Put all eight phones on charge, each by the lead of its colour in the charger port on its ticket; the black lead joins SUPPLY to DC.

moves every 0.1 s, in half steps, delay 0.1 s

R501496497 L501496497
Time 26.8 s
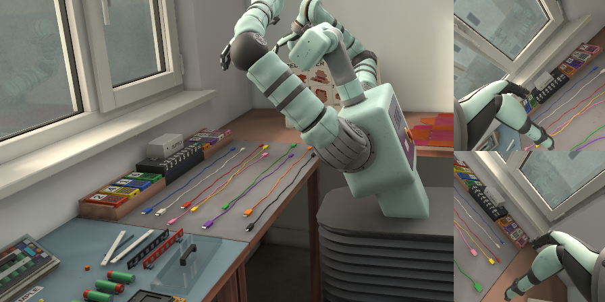C517 R548560700500600500406500535080t513490603i518589604m503590605e621566707 L506549622500600500594500465081t513510603i518411604m503410605e512530545

R505488496e503490497 L505488496e509486497
R507472496501500502500e515468493 L509472495501500502500e529458486
R510454492e523444488 L510454492e539436483
R510444492e521432487 L510444492e538432487
R504442494e511434490 L504444494e533438493
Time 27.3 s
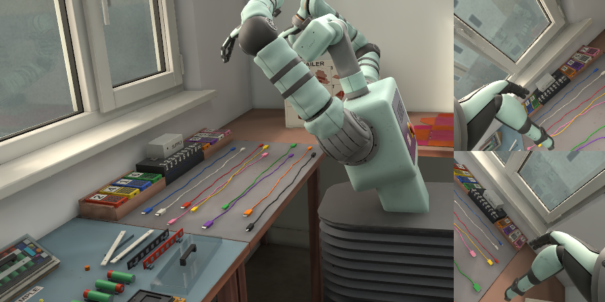C517 R549553700499600500406499535080t513490603i518589604m503590605e624560706 L508541621499600500594501465081t513510603i518411604m503410605e518521542

R497454499e508442493 L497456499e522450497
R494464500e509448495 L492464501e515456499
R494466500e509450495 L492468501e512458498
R496474499e513452496 L496476499e508460497
R496490499e509468497 L497490499e500478500
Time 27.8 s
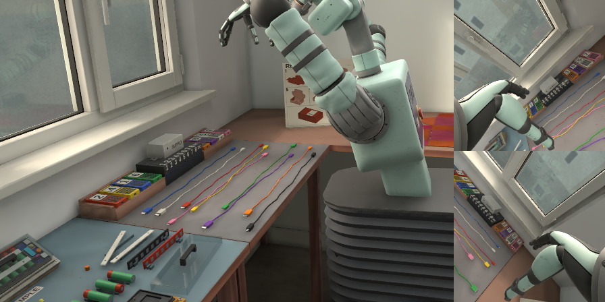C517 R548542700500600500406500535080t513490603i518589604m503590605e628543704 L507530622500600500594500465081t513510603i518411604m503410605e525506540

R497498499500500500500e500490500 Le496496501
L497502497499500498500
R499498498
hold
hold
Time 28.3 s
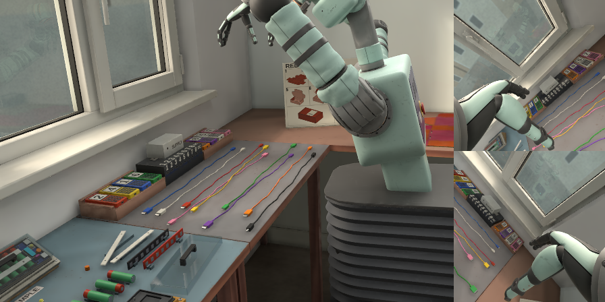C517 R547542700500600500406500535080t513490603i518589604m503590605e629540703 L506531622500600499594499465081t513510603i518411604m503410605e525503540

B504494498
B511483495
R498500507 L498498507500500500500 B519471491
L498502518 B525461488
B530455486
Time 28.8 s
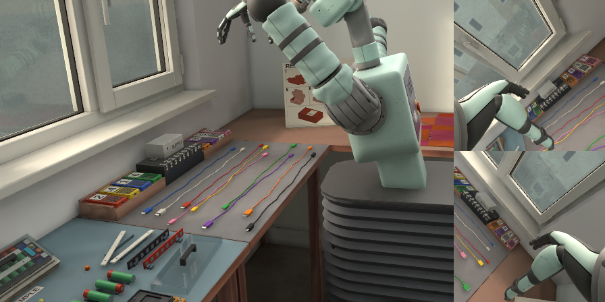C517 R548541710500600500407500537080t513490603i518589604m503590605e629540711 L505530633500600500593500463081t513510603i518411604m503410605e523503550

B531453486
B529455486
B525462488
B519471491
R501490485502500499500 B511483495
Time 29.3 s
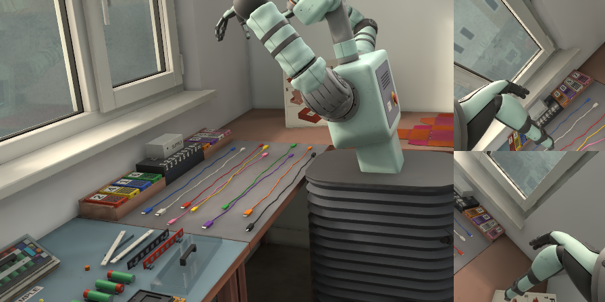C517 R549542744500600499409500541080t513490603i518589604m503590605e631539738 L503531669500600499591500459081t513510603i518411604m503410605e516503582

hold
hold
hold
hold
hold
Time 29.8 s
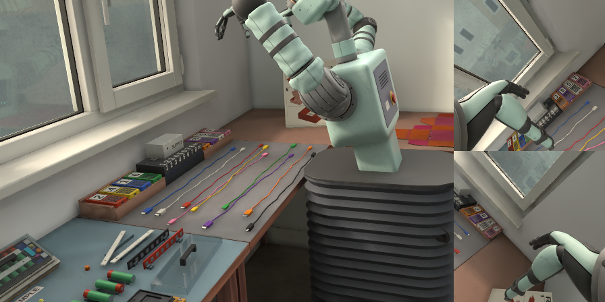C517 R549541745500600500409500542080t513490603i518589604m503590605e631539743 L502530670500600500591500458081t513510603i518411604m503410605e515502587

hold
hold
hold
R502494493 L502496493
hold
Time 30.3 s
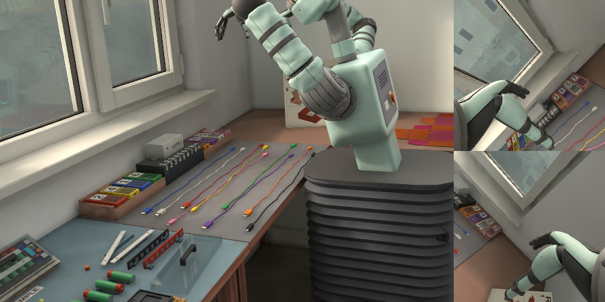C517 R549542746500600500409500542080t513490603i518589604m503590605e631540743 L502530671500600500591500458081t513510603i518411604m503410605e515503588

L492498503503500501500
L484496508508502504500
L473492509511504509500e490506495
L461490511516506511500e490504491
L453486516520508514500e484510491
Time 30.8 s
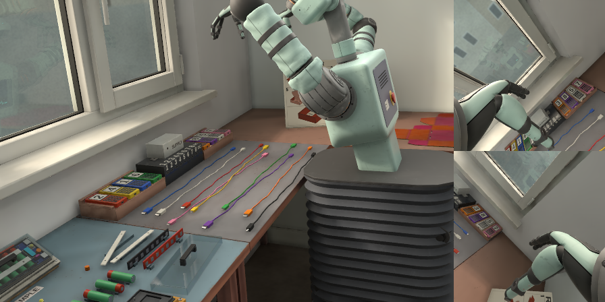C517 R549542746500600500409500542080t513490603i518589604m503590605e631540743 L497530674496600506590506457081t513510603i518411604m503410605e514504588

L446484520522510520500e480514490
L438480523524514526500e478516484
L432474523525518532500e475518481
L429470522525524538500e471520478
L431466519524530545500e473520475
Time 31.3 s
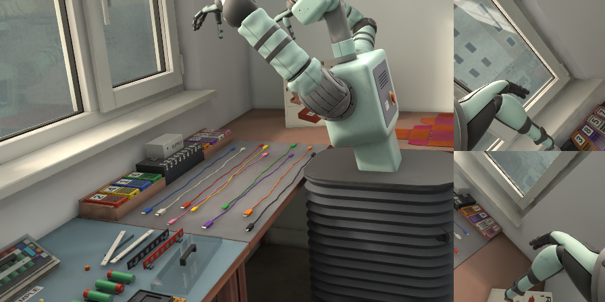C517 R549542746500600500409500542080t513490603i518589604m503590605e631540743 L479525682476593529578536449081t513510603i518411604m503410605e509507583

L435464514520534552500e472524474
L444466510515538558500e470528472
L456474507509542564500e469528470
L469486502502548569500e470530468
L485504494493552572500e471534465
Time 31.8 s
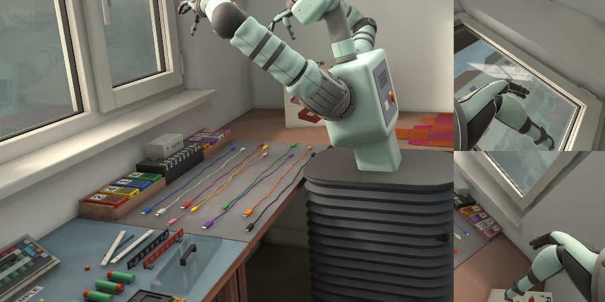C517 R549542746500600500409500542080t513490603i518589604m503590605e631539743 L463516687448566554526572436081t513510603i518411604m503410605e501513575

L499528485483554575500e473536465
L511554475477558575500
L518582465468562574500e477534463
L523608448459564571500e482532464
L522634429450564563500e485532463
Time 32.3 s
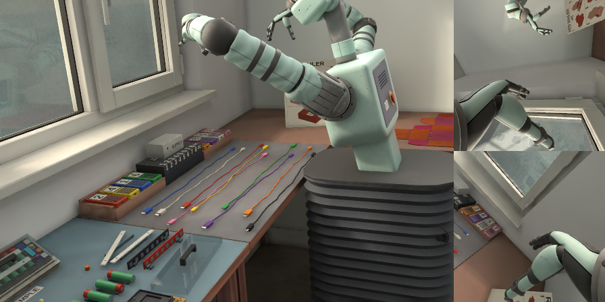C517 R549542746500600500409500542080t513490603i518589604m503590605e631540743 L464530682446541574442545432081t513510603i518411604m503410605e495521565

L518652409445562555500e486534465
L511658389440562548500e490532463
L506658369435560539500e493528467
L501652352432556529500e494530468
L497638341429550522500e496528470
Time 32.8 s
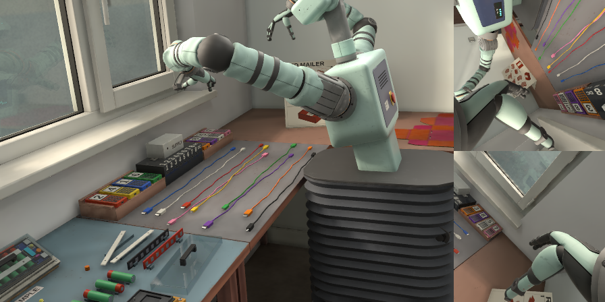C517 R549542746500600500409500542080t513490603i518589604m503590605e631539743 L468573652467561572406480474081t513510603i518411604m503410605e492530553

L497620334429544514500e498522475
L496596332430538507500e498524475
L497576341435530501500e499520479
L500558350439522495500e501516483
L502542362443516494500e501518483
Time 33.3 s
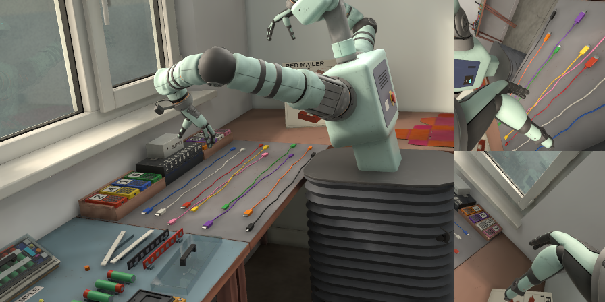C517 R549542746500600500409500542080t513490603i518589604m503590605e631539743 L467603607482592534408472526081t513510603i518411604m503410605e492537543

L503528379449512494500e499518485
L507518396456508494500e502512487
L509510415464504493500e499512492
L509506432470502493500e499514492
L508502449475500496500e499508496
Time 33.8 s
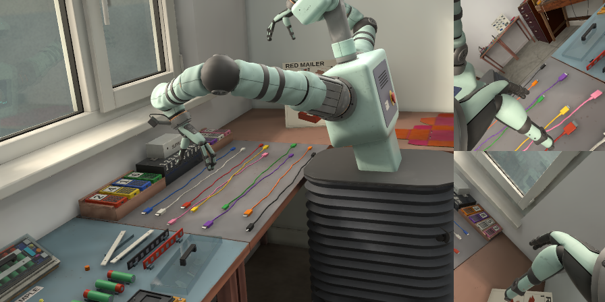C517 R549542746500600500409500542080t513490603i518589604m503590605e631539743 L468609577489599496409492541081t513510603i518411604m503410605e494541537

L507500464482500498500e498504501
L505498477491500497500e499500503
Le497504503
L501496497498500501500
hold
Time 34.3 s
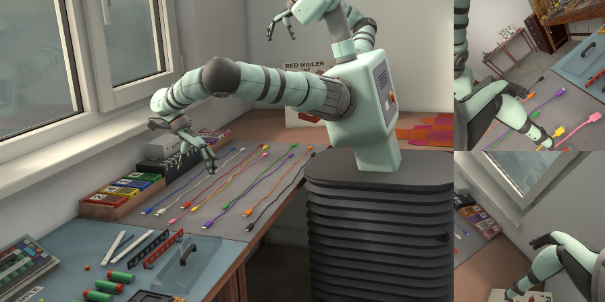C517 R549542746500600500409500542080t513490603i518589604m503590605e631540743 L469610569492599485409499542081t513510603i518411604m503410605e494542535

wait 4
L504496499
hold
hold
hold
R499496498
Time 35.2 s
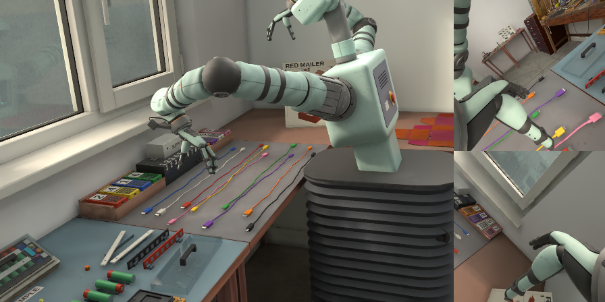C517 R549542746500600500409500542080t513490603i518589604m503590605e631540743 L470610569492598485409499542081t513510603i518411604m503410605e495542535

R492494496501498504500
R482490491503494509500
R470484487504490513500
R456478483506486519500
R444472477508482525500
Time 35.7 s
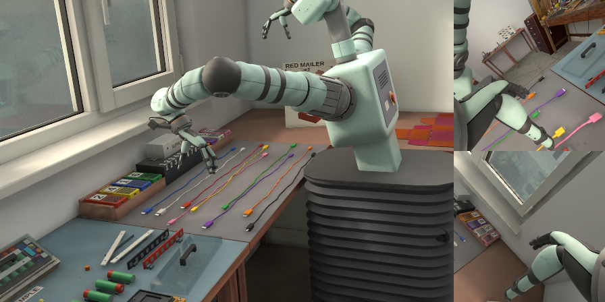C517 R542539744490599503407490535080t513490603i518589604m503590605e627540744 L470610569492598485409499542081t513510603i518411604m503410605e495542535

R433466472511478532500
R428456469513474538500
R428448469517474543500
R431446477522480547500
R441448493529490549500
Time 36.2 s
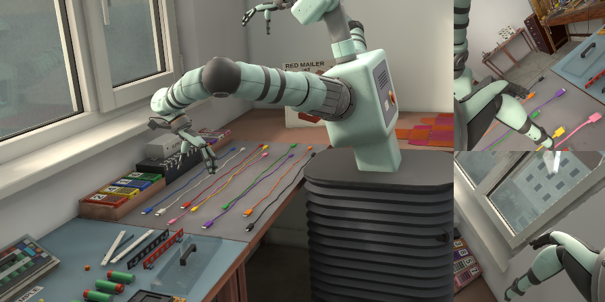C517 R523528738459591510410458513080t513490603i518589604m503590605e620542747 L469610569492598485409499542081t513510603i518411604m503410605e495542535

R457454510536498549500e508502499
R474464522543502545500e529492492
R488472521548500541500e537494490
R496482512552494535500e537498490
R496498501558486527500e534498488
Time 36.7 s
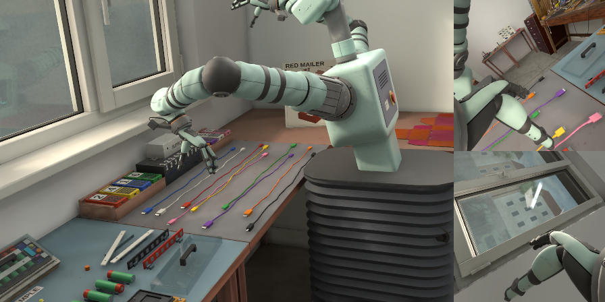C517 R512518742427557537435425486080t513490603i518589604m503590605e623541746 L470610569492598485409499542081t513510603i518411604m503410605e495542535

R494522487563476519500
R490554478566470509500
R479596475568464496500
R470638472573456484500
R474664460573446478500
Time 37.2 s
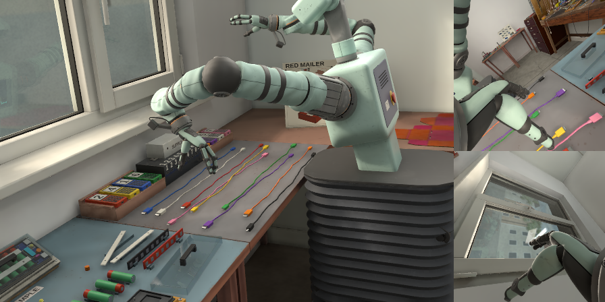C517 R507533738412525539453448428080t513490603i518589604m503590605e630542744 L470610569492598485409499542081t513510603i518411604m503410605e495542535

R493666437568434475500e461516515
R519652411563422474500e458506512
R542628399558414472500
R560620410556414466500
R574616439554418461500
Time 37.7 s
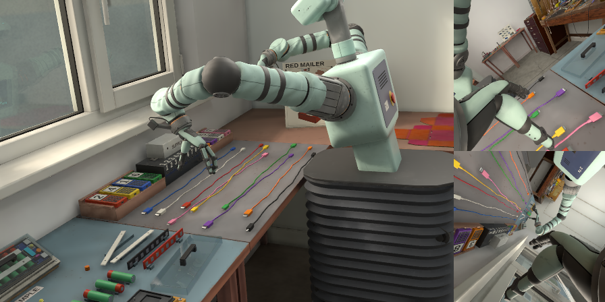C517 R511575715407536491513509401080t513490603i518589604m503590605e620545748 L469610569492598485409499542081t513510603i518411604m503410605e495542535

R583610470552424455500e448498507
R588598498551434451500e446494503
R585582520550444449500e450496502
R580564536548452450500e449496500
R570544546547460452500
